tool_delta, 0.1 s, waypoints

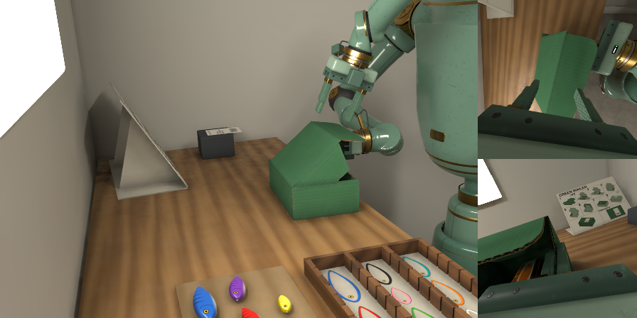R 165 355 1294, -99 -3 -10, -10 8 99, 2. L 211 251 1193, -38 92 6, 91 37 16, 69. Base. Camera 466, -2 28 96, 100 7 0

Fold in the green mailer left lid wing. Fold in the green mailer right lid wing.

R500500500500499500498 L497500516500501500500 B500500499
